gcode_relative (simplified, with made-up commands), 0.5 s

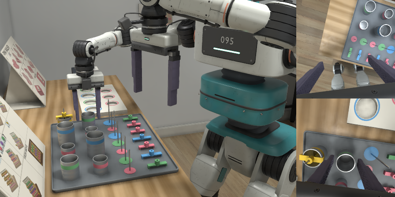R 422 -412 856, 0 0 -100, -91 41 0, 67. L 440 -13 1056, 0 0 -100, 0 -100 0, 128. Base. Camera 991 607 1351, -61 -71 -35, -76 65 -1

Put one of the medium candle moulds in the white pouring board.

T1 G91 G1 X0.1 Y-0.2 Z3.8 A0.0 B0.0 C0.0 S41.3
T2 G91 G1 X-0.5 Y1.7 Z-0.3
